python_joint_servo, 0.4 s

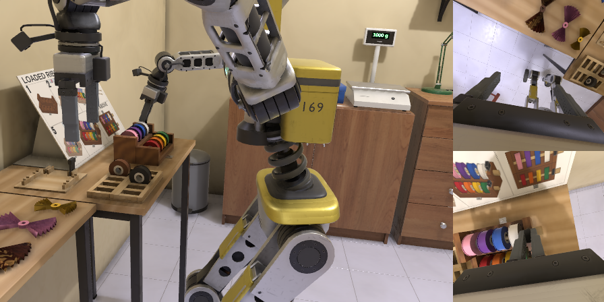R joints 101 101 -107 116 -104 66 -153, 366 -477 104, 35 -6 -94, -18 -98 -1, 11. L joints -28 131 43 117 125 -80 49, 363 233 269, 0 0 -100, 0 -100 0, 110. Torso joints 367. Base. Camera 160 914 458, -6 -95 -31, -100 4 6
right.servo_j([1.757, 1.771, -1.872, 2.016, -1.813, 1.153, -2.667])
right.gripper.move(0.011)
left.servo_j([-0.495, 2.293, 0.748, 2.038, 2.180, -1.397, 0.850])
left.gripper.move(0.110)
torso.move(0.367)
base.move(0.000, 0.000, 0.000)

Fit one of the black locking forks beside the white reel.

right.servo_j([1.751, 1.770, -1.879, 2.014, -1.818, 1.141, -2.666])
right.gripper.move(0.000)
left.servo_j([-0.496, 2.294, 0.748, 2.037, 2.180, -1.397, 0.850])
